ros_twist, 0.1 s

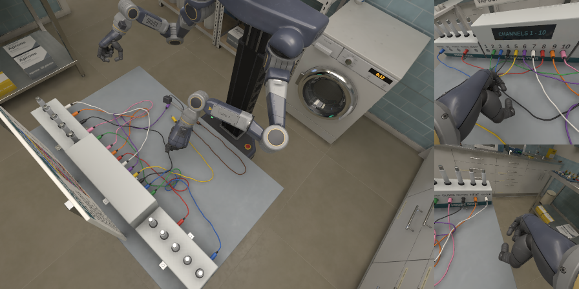R 441 -399 131, 24 35 -91, 82 -58 0, 10, tips 17 29 107, 17 65 108, 7 44 74, -10 41 66, -21 39 60. L 524 60 79, 14 -40 -91, -85 -52 10, 10, tips 18 -29 106, 18 -65 108, 6 -43 74, -10 -40 66, -21 -40 59. Base. Camera 804 471 982, -41 -26 -88, -68 73 10

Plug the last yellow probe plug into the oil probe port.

right_twist: {linear: {x: 0.000, y: 0.000, z: 0.000}, angular: {x: 0.00, y: 0.00, z: 0.00}}
right_gripper: {position: 0.010}
right_thumb: {thumb_x: 0.000, thumb_y: 0.000, thumb_z: 0.000}
right_index: {index_x: 0.000, index_y: 0.000, index_z: 0.000}
right_middle: {middle_x: 0.000, middle_y: 0.000, middle_z: 0.000}
right_ring: {ring_x: 0.000, ring_y: 0.000, ring_z: 0.000}
right_little: {little_x: 0.000, little_y: 0.000, little_z: 0.000}
left_twist: {linear: {x: -0.111, y: -0.070, z: 0.000}, angular: {x: 0.05, y: -0.12, z: -0.68}}
left_gripper: {position: 0.010}
left_thumb: {thumb_x: 0.000, thumb_y: 0.000, thumb_z: 0.000}
left_index: {index_x: 0.000, index_y: 0.000, index_z: 0.000}
left_middle: {middle_x: 0.000, middle_y: 0.000, middle_z: 0.000}
left_ring: {ring_x: 0.000, ring_y: 0.000, ring_z: 0.000}
left_little: {little_x: 0.000, little_y: 0.000, little_z: 0.000}
cmd_vel: {linear: {x: 0.000, y: 0.000}, angular: {z: 0.00}}
